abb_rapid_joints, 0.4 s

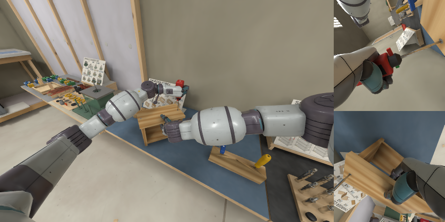R joints 114 15 -115 108 21 -47 -92, 719 229 967, 74 67 1, 2 -1 -100, 11, tips 23 40 153, 32 72 154, 7 73 154. L joints 73 42 -42 88 -47 37 30, 890 116 1128, 88 -47 -6, 46 88 -14, 0, tips 12 -56 140, 27 -38 131, 8 -43 97. Torso joints 473. Base. Head 18 37. Camera 202 27 1449, 76 25 -60, 31 -95 0
T_ROB_R: MoveAbsJ [113.9,15.2,-115.0,107.7,20.6,-47.0,-91.6], vmax, fine, tool0;
T_ROB_R: g_MoveTo 11.5;
T_ROB_R: Set_thumb [22.7,40.4,152.6];
T_ROB_R: Set_index [31.6,72.0,154.1];
T_ROB_R: Set_middle [6.9,72.5,154.0];
T_ROB_L: MoveAbsJ [73.0,41.8,-42.3,88.2,-47.4,37.0,30.3], vmax, fine, tool0;
T_ROB_L: g_MoveTo 0.0;
T_ROB_L: Set_thumb [12.4,-55.7,140.4];
T_ROB_L: Set_index [27.4,-38.4,131.0];
T_ROB_L: Set_middle [7.7,-43.3,96.9];
Set_torso [473.0];
Set_base [0.0,0.0,0.0];
Set_head [18.2,36.9];

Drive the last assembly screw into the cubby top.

T_ROB_R: MoveAbsJ [113.9,15.5,-114.9,107.9,20.4,-46.9,-91.5], vmax, fine, tool0;
T_ROB_R: g_MoveTo 0.0;
T_ROB_R: Set_thumb [32.5,78.3,135.6];
T_ROB_R: Set_index [28.8,45.2,141.1];
T_ROB_R: Set_middle [7.0,62.1,149.6];
T_ROB_L: MoveAbsJ [72.3,40.7,-41.2,86.6,-46.1,40.1,27.6], vmax, fine, tool0;
T_ROB_L: Set_thumb [17.4,-74.9,132.8];
T_ROB_L: Set_index [26.8,-34.6,127.8];
T_ROB_L: Set_middle [8.5,-38.5,92.6];
Set_base [0.1,0.1,0.0];
